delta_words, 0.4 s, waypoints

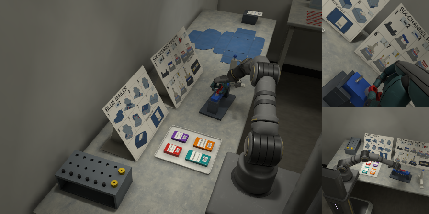R 295 882 1206, -6 100 1, -86 -6 50, 4, tips 15 27 90, 15 49 91, 6 37 53. Base. Camera 991, 1 63 78, 100 -2 0

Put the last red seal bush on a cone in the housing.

R down 1 open 3t500498500i500502500m500500500 B500500500
